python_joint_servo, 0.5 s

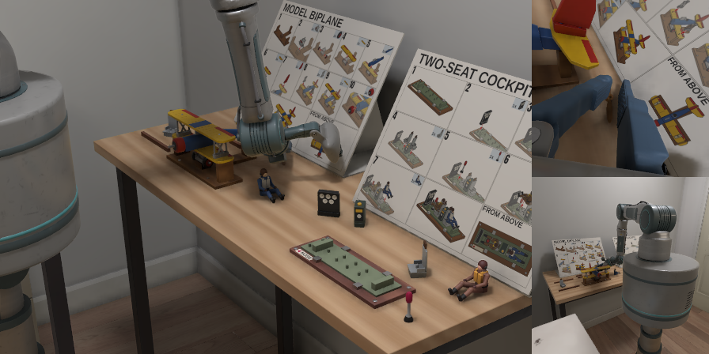R joints 32 78 93 113 60 -5, 649 -153 32, 77 46 -44, 58 -79 21, 15. Torso joints 337. Base. Camera -704 -1334 726, 68 62 -39, 66 -75 -4
arm.servo_j([0.557, 1.364, 1.627, 1.979, 1.052, -0.081])
arm.gripper.move(0.015)
torso.move(0.337)
base.move(0.000, 0.000, 0.000)

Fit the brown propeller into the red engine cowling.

arm.servo_j([0.544, 1.391, 1.607, 2.000, 1.055, -0.094])
